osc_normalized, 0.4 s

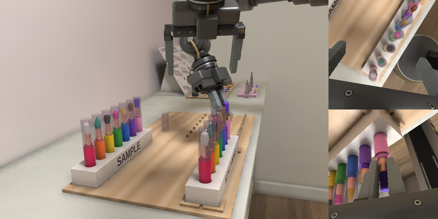R 409 -113 117, -38 32 -87, -64 -77 0, 13. L 456 78 259, 7 -42 -90, -98 -17 0, 110. Base. Camera 424 650 315, 18 -95 -24, -98 -18 -4

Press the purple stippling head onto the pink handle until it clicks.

[0.001, -0.001, 0.033, 0.000, 0.000, 0.000, 1.00, 0.000, 0.000, 0.000, 0.000, 0.000, 0.000, -1.00, 0.000, 0.000, 0.000]
